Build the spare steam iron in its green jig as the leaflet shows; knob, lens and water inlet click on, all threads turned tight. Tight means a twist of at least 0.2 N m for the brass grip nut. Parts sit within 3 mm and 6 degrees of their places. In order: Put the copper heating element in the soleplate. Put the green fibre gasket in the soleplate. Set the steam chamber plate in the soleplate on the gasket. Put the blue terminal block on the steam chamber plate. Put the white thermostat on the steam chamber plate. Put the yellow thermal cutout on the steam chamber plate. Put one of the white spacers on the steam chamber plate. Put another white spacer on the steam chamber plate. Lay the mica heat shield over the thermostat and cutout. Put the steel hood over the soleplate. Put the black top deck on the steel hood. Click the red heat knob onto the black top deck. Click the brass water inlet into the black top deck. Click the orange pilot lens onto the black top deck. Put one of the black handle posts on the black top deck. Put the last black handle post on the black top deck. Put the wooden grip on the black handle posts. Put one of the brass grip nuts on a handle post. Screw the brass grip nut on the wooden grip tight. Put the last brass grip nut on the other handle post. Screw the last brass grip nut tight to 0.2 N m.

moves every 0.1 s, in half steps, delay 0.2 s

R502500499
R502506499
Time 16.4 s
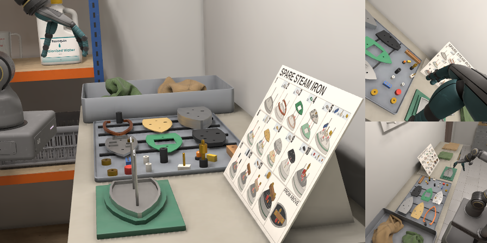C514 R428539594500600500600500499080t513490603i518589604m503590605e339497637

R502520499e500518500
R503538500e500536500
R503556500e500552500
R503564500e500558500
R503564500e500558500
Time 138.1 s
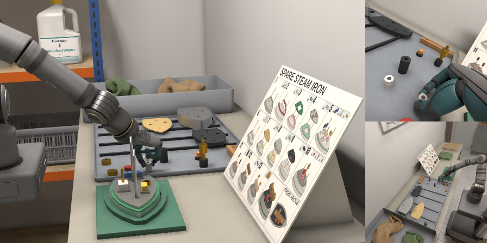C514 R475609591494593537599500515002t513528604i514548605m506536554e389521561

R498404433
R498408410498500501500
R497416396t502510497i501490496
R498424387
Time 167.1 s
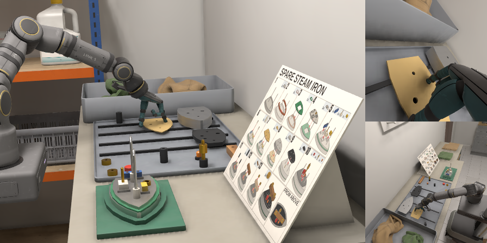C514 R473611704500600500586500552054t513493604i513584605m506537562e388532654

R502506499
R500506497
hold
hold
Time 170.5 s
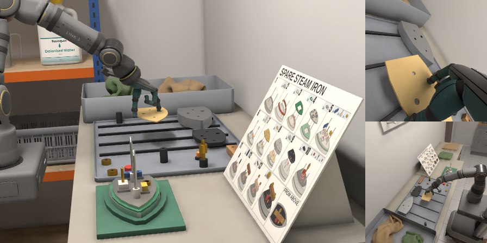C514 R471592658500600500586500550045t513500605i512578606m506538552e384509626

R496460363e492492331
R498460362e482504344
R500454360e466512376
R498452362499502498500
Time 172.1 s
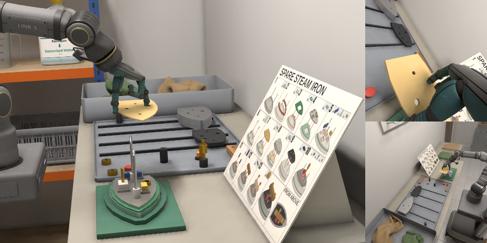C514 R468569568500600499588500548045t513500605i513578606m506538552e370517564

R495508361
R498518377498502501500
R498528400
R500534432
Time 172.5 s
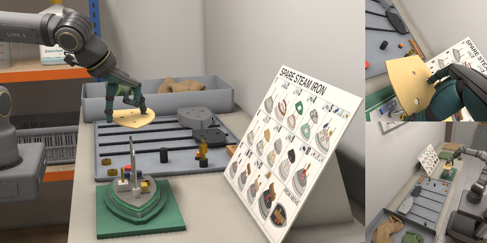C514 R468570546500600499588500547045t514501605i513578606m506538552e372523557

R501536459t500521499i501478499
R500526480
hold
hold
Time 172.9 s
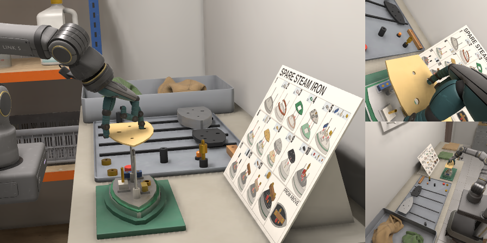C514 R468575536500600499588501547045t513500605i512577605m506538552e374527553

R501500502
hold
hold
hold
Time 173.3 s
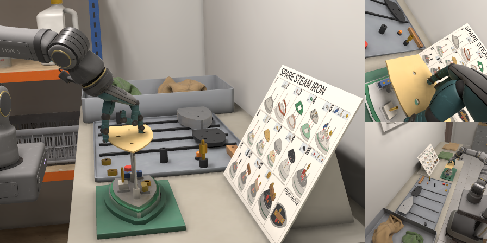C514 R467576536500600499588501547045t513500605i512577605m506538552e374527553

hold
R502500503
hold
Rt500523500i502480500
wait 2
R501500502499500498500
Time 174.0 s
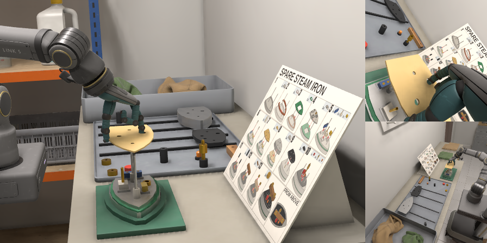C514 R468576537500600499588501547045t513500605i513578605m506538552e374527553

R501504502
R501508502498500497500
R501510502498500497500
R501510502498500497500
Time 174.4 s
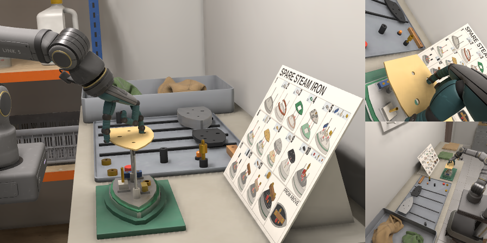C514 R468576537500600498588501547045t512500605i514578606m506538552e374527553

R501510502
R500512500
R500512500
R500512500
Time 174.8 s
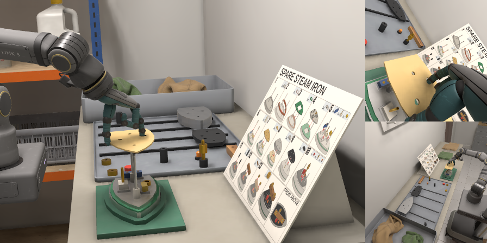C514 R468578537502600497588500547045t512500605i514578606m506538552e373527553

R500512500t502522500
R501514502
R501514502
R501514502
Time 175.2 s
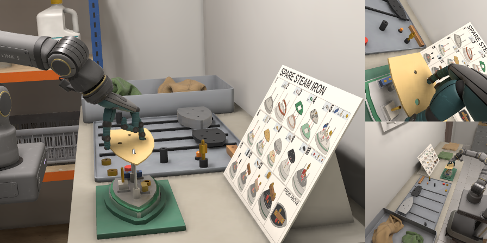C514 R468580537502600497588500547045t512500605i514578606m506538552e373528552

R503516500
R501512502
hold
hold
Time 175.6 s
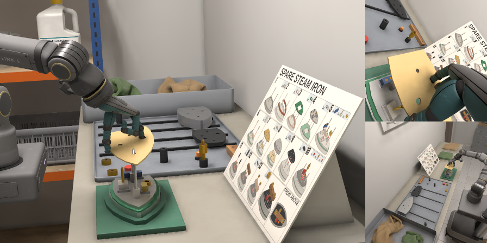C514 R468582537502600497589499546043t513501605i513575605m506538552e373528552

R501498502
hold
hold
R501500502
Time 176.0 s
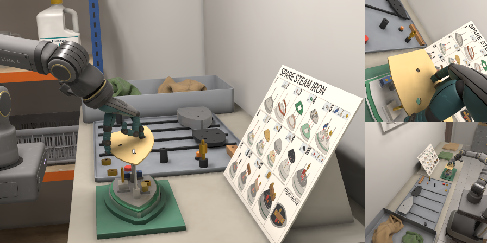C514 R468582537502600497589499546043t513501605i513575605m506538552e373528552

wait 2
R501498502
R501496502
R501492502
R501486502
R501484502
R501482502
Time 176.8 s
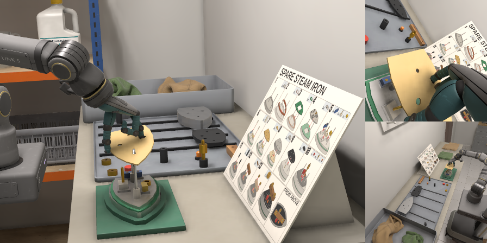C514 R468581537502600497588500547043t513500605i513575606m506538552e373528552

R501482502
R502482503
R501484502
R501486502
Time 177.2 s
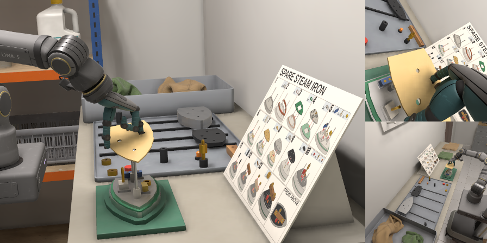C514 R468579537502600497588500547043t513500605i513574606m506538552e373527553

hold
hold
hold
hold
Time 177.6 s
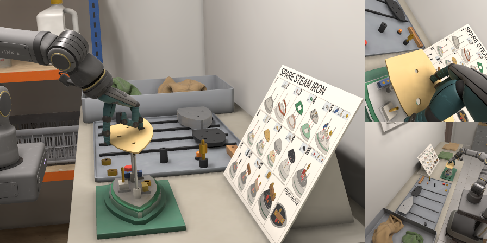C514 R468577537502600497588500547043t513500605i514574606m506538552e373527553

hold
R501500502497500502500
R501498502494502505500
R502498503488504507500
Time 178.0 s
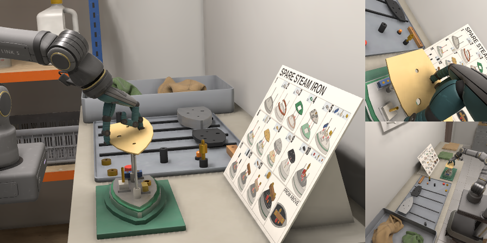C514 R468577537502600497588500547043t513500605i514574606m506538552e373527553

R504498502483506511500
R504500502481506512500
R504500502480506513500
R501500502483506511500
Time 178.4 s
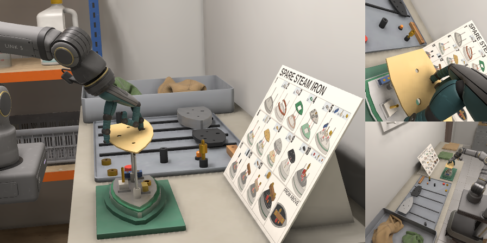C514 R468577537497599489589508544043t513500605i514574606m506538552e375523556

R501500502488504507500
hold
R501498502497502502500t502523499i500483499
hold
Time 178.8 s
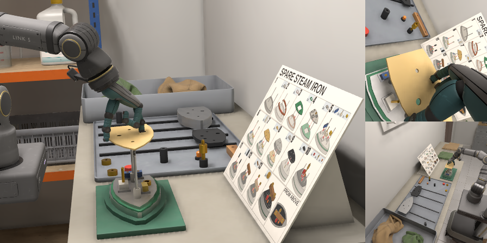C514 R468577537492598482590515541043t513500605i514574606m506538552e376521559

R500498500
Rt501521500i500484500
R502500499
R502502499500498500500
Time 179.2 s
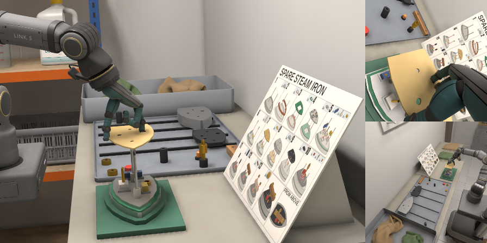C514 R468577537491598481590516540042t514501605i513574605m506538552e377520560

R503508500t500523499
R500510500501498502500
R501512502501498502500
R500512500t501521500i502483500
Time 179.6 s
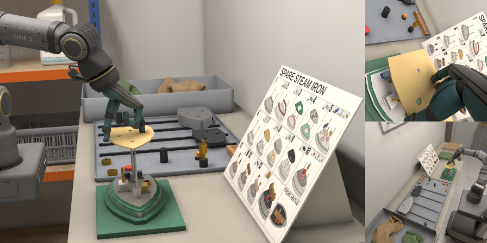C514 R468578536491598481590516541043t513501605i512575605m506538552e377521559

R501512502500498503500
R501512502
R501512502t501522500
R500512500500500500500
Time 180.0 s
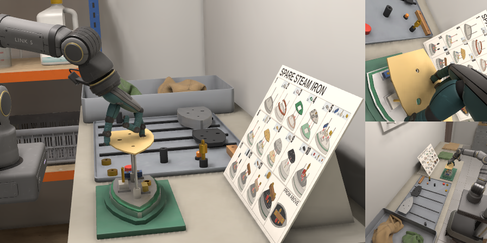C514 R468580537490598481589517542043t513501605i513575605m506538552e378521559

R500512500
R500512500
R501512502
R503514500
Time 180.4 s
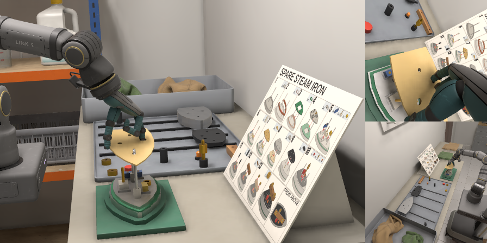C514 R468581536490598481589517542042t513501605i513575605m506538552e378522558

R503514500
R501512502
hold
hold
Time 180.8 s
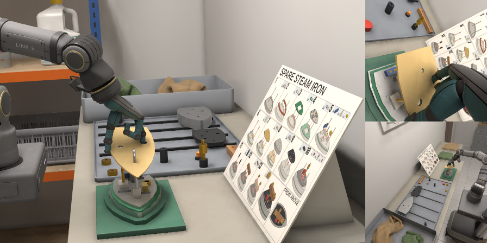C514 R468584536490598482589517542042t512501605i513574605m506538552e378522558

R501498502
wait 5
R501498502
R501494502
R501488502
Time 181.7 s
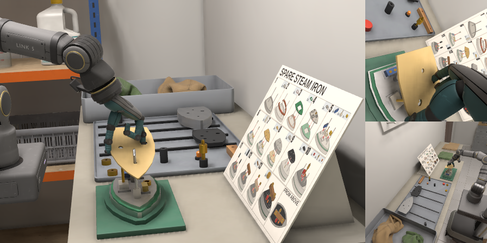C514 R468583536490598482589517542042t512501605i513574605m506538552e378522558

R501484502
R500484500
R500484500
R501484502
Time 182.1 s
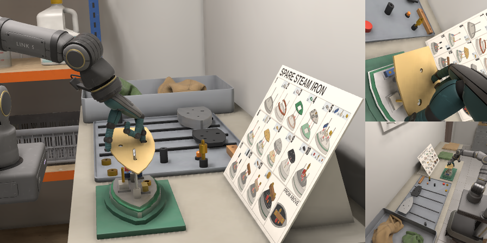C514 R468582537490598482589517542042t513501605i513574605m506538552e378522558

R501482502
R501482502
R502484499
R502484499
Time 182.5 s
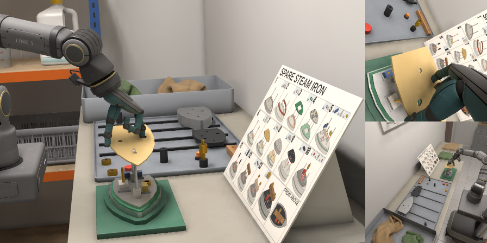C514 R468579537490598482589517542042t513501605i513574605m506538552e378521559

R503484500
R501484502
R501484502
R500484500
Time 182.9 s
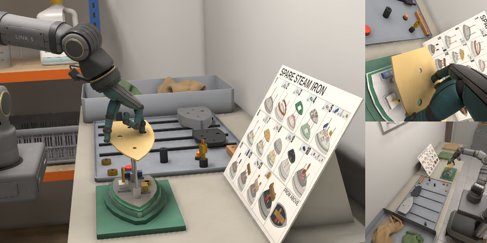C514 R468577536490598481589517542042t513501605i513574605m506538552e378521559

R500484500
R501484502
hold
hold
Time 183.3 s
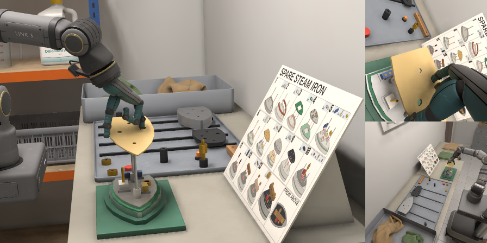C514 R468575536490598481589517542042t513501605i513574605m506538552e378520560

hold
hold
R500500500496502498500
R500502500493502498500
R500506503488504494500
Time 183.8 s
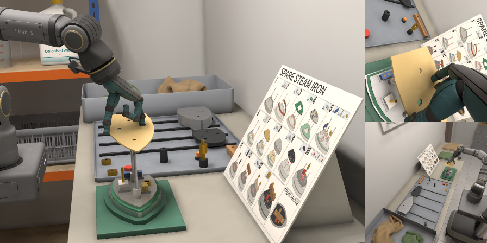C514 R468574537490598481589517542042t513501605i513574605m506538552e378520560

R499508506482504494500
R499512506480506490500t502522499i500483500
R499512506480506490500
R500514503484504492500
